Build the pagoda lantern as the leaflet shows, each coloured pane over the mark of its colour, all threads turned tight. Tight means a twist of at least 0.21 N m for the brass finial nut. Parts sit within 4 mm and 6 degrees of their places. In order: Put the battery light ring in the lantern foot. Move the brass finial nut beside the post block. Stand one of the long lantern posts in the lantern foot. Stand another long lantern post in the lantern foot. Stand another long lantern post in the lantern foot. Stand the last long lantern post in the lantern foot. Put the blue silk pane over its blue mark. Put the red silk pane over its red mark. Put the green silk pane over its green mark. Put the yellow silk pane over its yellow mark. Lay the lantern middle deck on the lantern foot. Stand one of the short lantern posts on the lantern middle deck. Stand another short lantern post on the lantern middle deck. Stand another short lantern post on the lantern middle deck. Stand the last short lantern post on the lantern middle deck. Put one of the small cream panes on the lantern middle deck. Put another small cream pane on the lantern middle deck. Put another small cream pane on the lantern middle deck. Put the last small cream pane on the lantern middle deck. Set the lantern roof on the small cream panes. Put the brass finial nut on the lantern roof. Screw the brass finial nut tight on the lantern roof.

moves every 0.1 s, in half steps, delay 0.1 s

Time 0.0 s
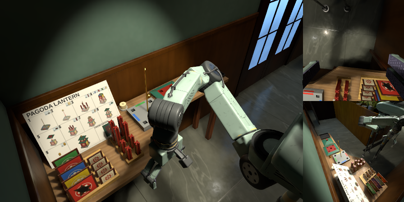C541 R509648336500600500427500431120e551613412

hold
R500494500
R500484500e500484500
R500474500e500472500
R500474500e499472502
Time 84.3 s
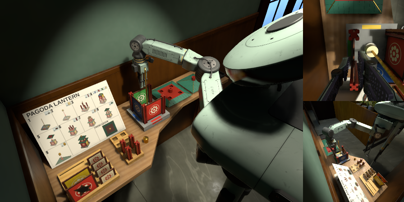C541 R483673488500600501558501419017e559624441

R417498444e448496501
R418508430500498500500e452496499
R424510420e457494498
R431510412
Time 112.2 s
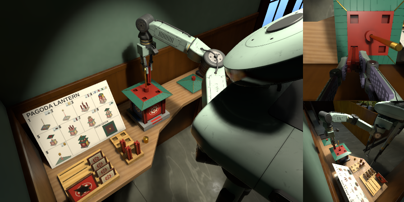C541 R493649488500600500419500441021e563615438

R496518500
R496524500501498498500
R500524500
R502524501
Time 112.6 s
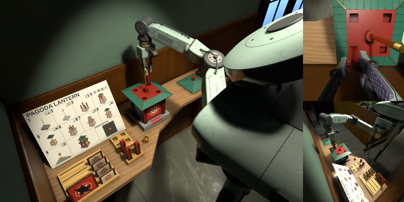C541 R492652488501600501419501441021e563616438

R500522500
R500512500
hold
R500500500
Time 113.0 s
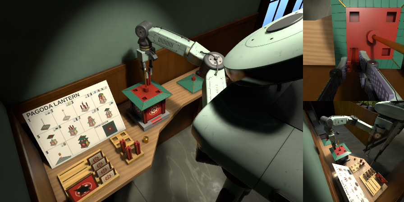C541 R492656488501600501419501441021e564618439

hold
R500500500500500500514
hold
hold
hold
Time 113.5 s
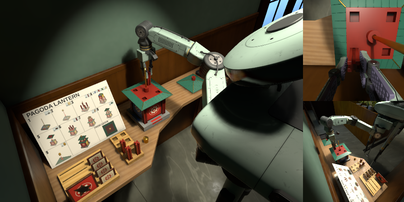C541 R492656488501600501419501441027e564618439

R500498500
R500486500
R498468499
R493446496e485470491
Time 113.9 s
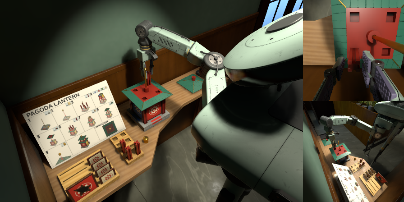C541 R492655488501600501419501441035e564618439

R483436490e474462489
R459454475
R430480461500500500503
R418508451
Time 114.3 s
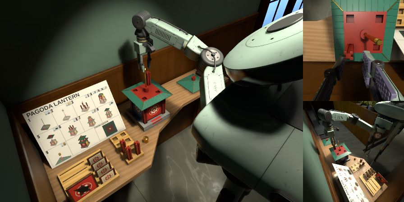C541 R488644485501600501419501441035e558612437

R417526441e461504502
R433538429e480504502
R451544415
R472550406
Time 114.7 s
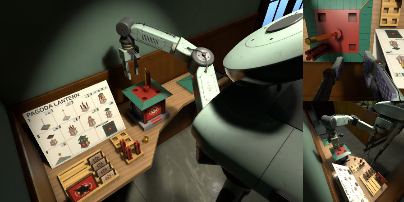C541 R471648472501600501419502441038e550612438

R488550404
R502548403e533514503
R510548401e534510502
R517548401e532510501
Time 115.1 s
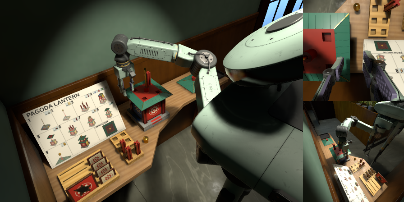C541 R467659451501600502419502441038e554616439

R520548400e529512501
R522548401497500501500e527514502
R525548400e520514502
R524550405497500501500e511512502
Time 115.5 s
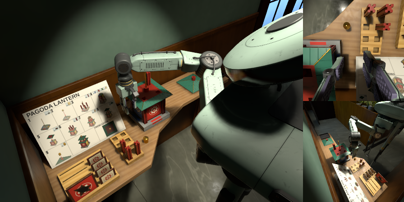C541 R471670430500600501419501441038e560618439

R523552407e505512503
R523554411e498512503
R518552422e492512505
R513544447
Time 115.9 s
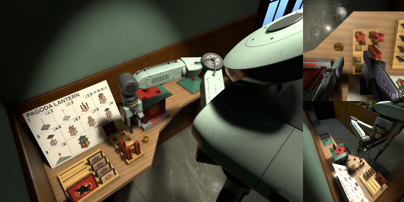C541 R476681409500600501419501441038e561620440

R506530471
R503516488
hold
hold
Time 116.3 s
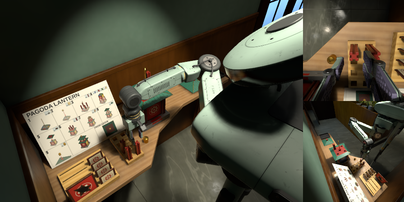C541 R478688401500600501419500441038e559622440

hold
hold
R500514500
R500530500499498502500
R500542500
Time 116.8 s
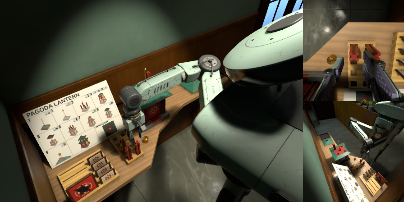C541 R478689401500600500419500441038e559623441

R500546500
R498534499
R500520500500500500472
R500510500e498496499
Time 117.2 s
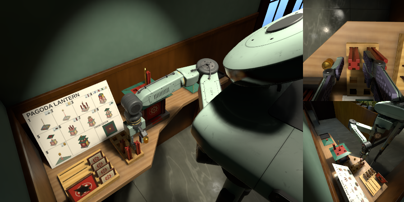C541 R478698401500600500420499440038e559628442

R501506498e497494498
hold
hold
hold
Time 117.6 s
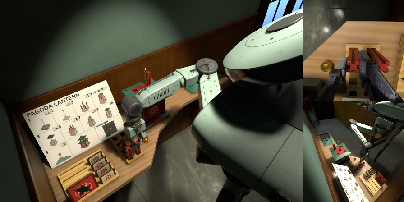C541 R478699401499600500420499440022e559627442

R500486500
R499470502
R502444504
R505420508
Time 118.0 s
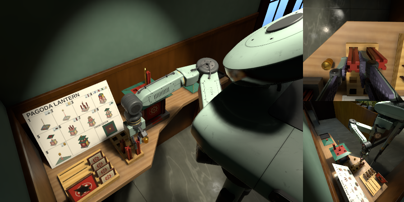C541 R478696401499600500420499440021e559626441

R513408517
R523406528e536462482
R534414541e552468480
R542420555501502498500
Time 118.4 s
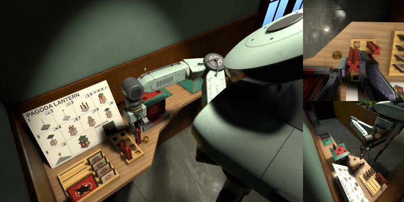C541 R481677405499600500420499440021e565619439

R550436565
R556444573
R560454578
R560462583e557506478
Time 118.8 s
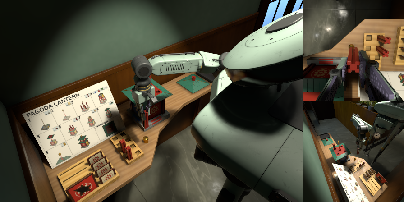C541 R491662418499600500420499441021e579617435

R559468584e552498475
R555468587e546474467
R549468590e531472472
R542466593501502498500e515486486
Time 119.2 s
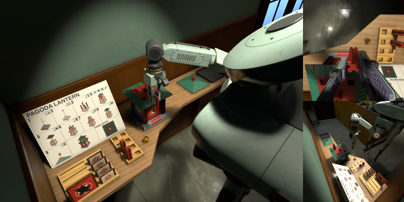C541 R503655436499600500420499441021e591617429

R524468596e492494502
R509472598e474494512
R492480595e457496521
R480492584e454498522
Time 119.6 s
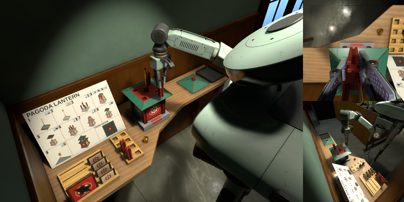C541 R509648454500600499419499441021e590614429

R481508559e466504517
R490518529e488508509
R497516510
hold
